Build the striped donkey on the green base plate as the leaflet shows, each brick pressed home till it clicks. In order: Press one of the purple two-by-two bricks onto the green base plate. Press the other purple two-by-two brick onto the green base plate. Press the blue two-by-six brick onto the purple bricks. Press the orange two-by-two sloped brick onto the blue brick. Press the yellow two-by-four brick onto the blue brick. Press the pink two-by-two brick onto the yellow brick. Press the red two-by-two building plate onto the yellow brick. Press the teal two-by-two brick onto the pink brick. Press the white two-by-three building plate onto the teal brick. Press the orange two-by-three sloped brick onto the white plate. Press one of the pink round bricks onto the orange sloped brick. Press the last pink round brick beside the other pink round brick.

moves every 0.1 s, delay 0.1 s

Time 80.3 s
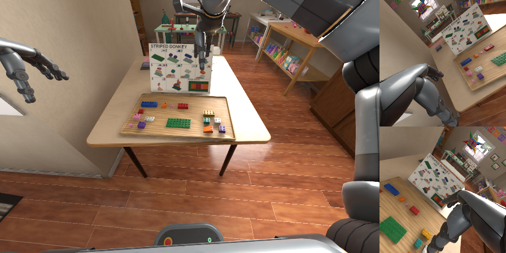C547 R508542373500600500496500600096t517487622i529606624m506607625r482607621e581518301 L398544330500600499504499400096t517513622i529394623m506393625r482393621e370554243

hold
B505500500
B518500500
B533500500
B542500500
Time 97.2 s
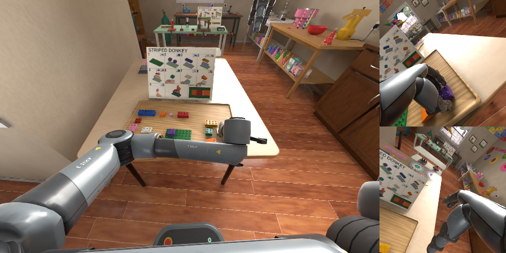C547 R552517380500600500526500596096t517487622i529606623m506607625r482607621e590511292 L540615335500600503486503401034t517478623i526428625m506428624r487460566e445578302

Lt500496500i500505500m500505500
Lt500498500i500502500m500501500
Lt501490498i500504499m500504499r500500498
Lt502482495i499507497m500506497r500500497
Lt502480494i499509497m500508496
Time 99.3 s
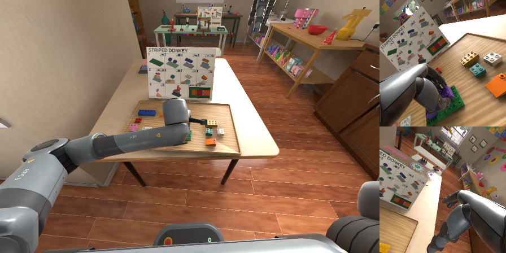C547 R552517380500600500526500596096t517487622i529606623m506607625r482607621e590511292 L493609347501600503492503400026t516475623i525432625m506432624r487458557e405577291

L498508500
hold
hold
hold
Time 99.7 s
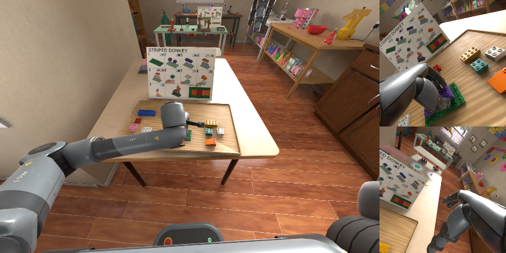C547 R552517380500600500527500596096t517487622i529606623m506607625r482607621e590511292 L492611347500600503492503400026t516475623i525432625m506432624r487458557e405578290

L500502500500501500500
L500503500500502499500
L500503500
L500503500
L500503500
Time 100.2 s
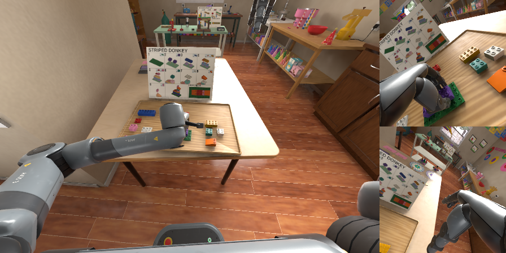C547 R552517380500600500526500596096t517487622i529606623m506607625r482607621e590511292 L492612347501600503490503400026t516475623i525432625m506432624r487458557e404579289

L500503500
hold
hold
hold
L500505500t503476493i499513496m500512496r500499499
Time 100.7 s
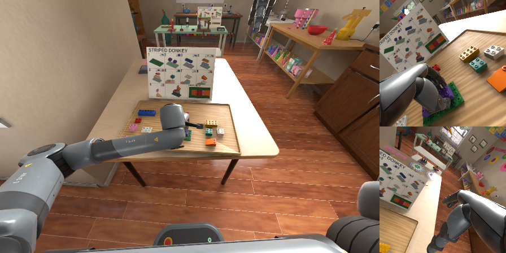C547 R552517380500600500526500596096t517487622i529606623m506607625r482607621e590511292 L492613348501600503490503401026t516475623i525432625m506432624r487458557e404579289

L500508500t504475492
L500510500i499513496e499500499
L500512500
L500512500
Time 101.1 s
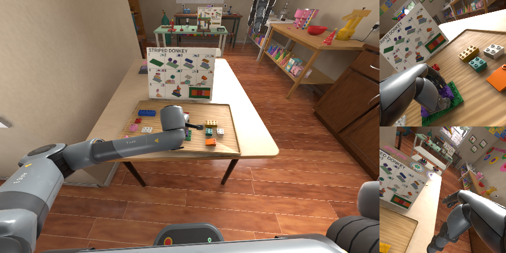C547 R552517380500600500526500596096t517487622i529606623m506607625r482607621e590511292 L492614348502600504490504401026t516475623i525433624m506433624r486457556e404579289

L500515500
hold
L499513500
L499508500
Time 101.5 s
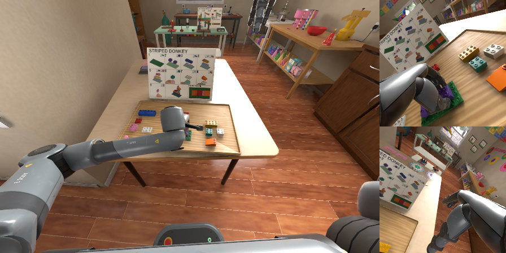C547 R552517380500600500526500596096t517487622i529606623m506607625r482607621e590512293 L492614348502600504490504401026t516475623i525433624m506433624r486457556e404579290

L500503500
L500502499
hold
hold
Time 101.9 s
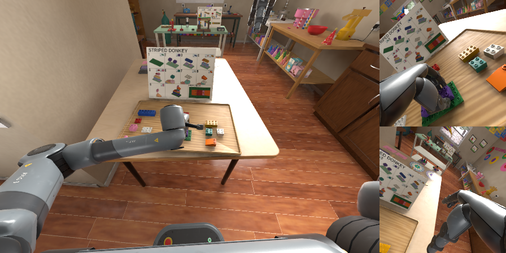C547 R552517380500600500527500596096t517487622i529606623m506607625r482607621e590511292 L492614348501600503490503401026t517475623i525433624m506433624r486457556e404579289

Lt502481495i499510498m500509497
Lt501493499i500503499m500503499
L500503500t500501500i500499500m500499500
Lt500501500i500499500m500499500
Lt500502500i500498500m500498500
Lt500502500i500498500m500498500
Lt500504500i500496500m500496500
